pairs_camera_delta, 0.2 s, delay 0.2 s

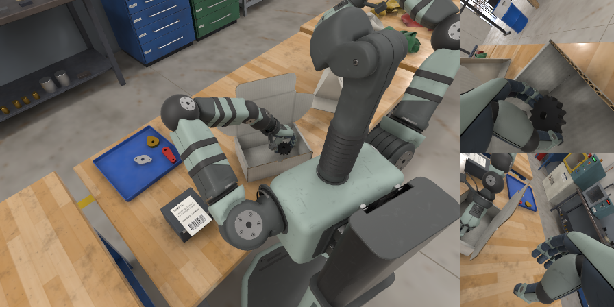R 317 -359 867, 7 65 76, -100 0 9, 44, tips 12 12 105, 18 68 105, 3 68 105, -11 68 102. L 196 -24 1002, 7 64 76, -90 37 -23, 50, tips 13 -8 105, 21 -71 105, 6 -70 105, -8 -36 47. Base. Camera 814, -7 -64 -76

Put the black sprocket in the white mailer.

R: position x=+0 y=+0 z=-1 rotation rx=+0.0 ry=+0.0 rz=-0.1 grip=+1 thumb thumb_x=+0 thumb_y=+0 thumb_z=+0 index index_x=+0 index_y=+0 index_z=+0 middle middle_x=+0 middle_y=+0 middle_z=+0 ring ring_x=+0 ring_y=-1 ring_z=+0 | L: position x=+2 y=+25 z=+29 rotation rx=+0.2 ry=+0.0 rz=+0.0 grip=-15 thumb thumb_x=+2 thumb_y=-41 thumb_z=-13 index index_x=-2 index_y=+23 index_z=-4 middle middle_x=+0 middle_y=+19 middle_z=-5 ring ring_x=+0 ring_y=+0 ring_z=+0 | base forward=+0 left=+0 turn_left=+0.0
